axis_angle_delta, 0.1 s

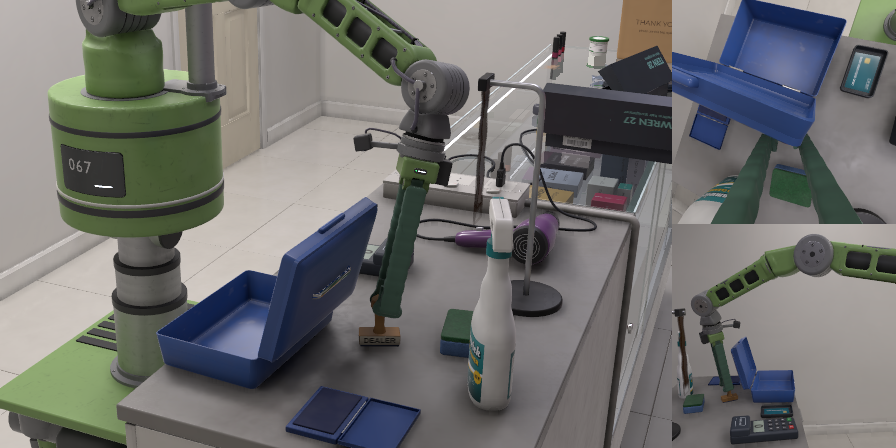R 406 690 72, 23 -12 -97, -88 -44 -16, 26. Camera 1622 1138 707, -85 -37 -37, -40 92 1

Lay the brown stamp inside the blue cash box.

position: -0.6 0.3 0.9; rotation: 0.06 1.00 0.01 0.5; gripper: 1.9
